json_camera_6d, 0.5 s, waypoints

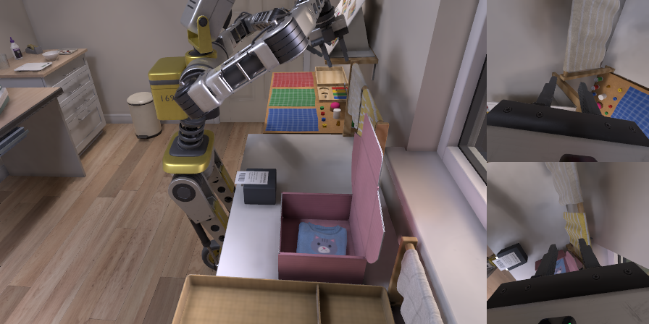R 295 -320 1105, 43 77 47, 89 -26 -38, 41. L 307 -434 1346, 86 45 23, -49 64 59, 42. Base. Camera 810, -6 -83 -55
{"right": {"position": [0.295, -0.320, 1.105], "rotation": [0.165, -0.582, 0.796, 0.888, -0.265, -0.377], "gripper": 0.041}, "left": {"position": [0.307, -0.434, 1.346], "rotation": [-0.119, 0.622, -0.774, -0.489, 0.641, 0.591], "gripper": 0.042}, "base": [0.000, 0.000, 0.000]}

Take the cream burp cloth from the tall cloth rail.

{"right": {"position": [0.347, -0.326, 1.132], "rotation": [0.146, -0.565, 0.812, 0.900, -0.264, -0.346], "gripper": 0.041}, "left": {"position": [0.328, -0.418, 1.363], "rotation": [-0.115, 0.585, -0.803, -0.399, 0.713, 0.577], "gripper": 0.042}, "base": [0.000, 0.000, 0.000]}
